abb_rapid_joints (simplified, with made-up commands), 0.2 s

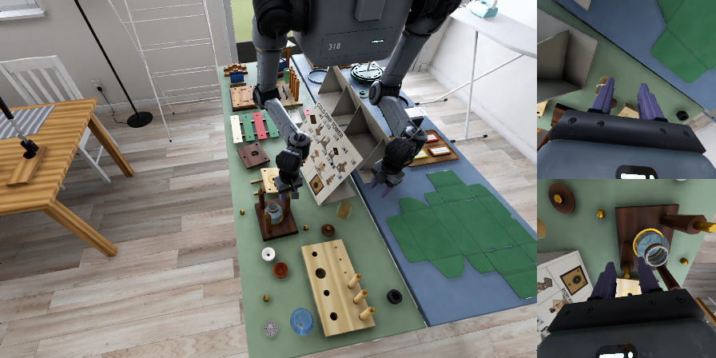R joints -23 4 -14 112 53 -88 129, 268 -241 157, 0 0 -100, 21 -98 0, 38. L joints -11 -6 -9 106 -54 -99 -6, 326 104 193, 0 0 -100, 92 40 0, 42. Torso joints 787. Base. Camera 812 -385 974, -62 8 -78, 17 98 -3
T_ROB_R: MoveAbsJ [-23.2,4.0,-13.7,112.3,53.1,-87.9,129.1], v10, fine, tool0;
T_ROB_R: g_MoveTo 38.3;
T_ROB_L: MoveAbsJ [-11.2,-5.7,-8.6,105.9,-53.6,-99.0,-5.7], v10, fine, tool0;
T_ROB_L: g_MoveTo 42.2;
Set_torso [786.8];
Set_base [0.0,0.0,0.0];

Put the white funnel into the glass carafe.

T_ROB_R: MoveAbsJ [-25.3,6.9,-13.0,117.3,40.3,-91.4,116.7], v150, fine, tool0;
T_ROB_L: MoveAbsJ [-11.2,-5.6,-8.6,105.9,-53.6,-98.9,-5.6], v10, fine, tool0;
Set_base [0.0,-0.1,0.0];
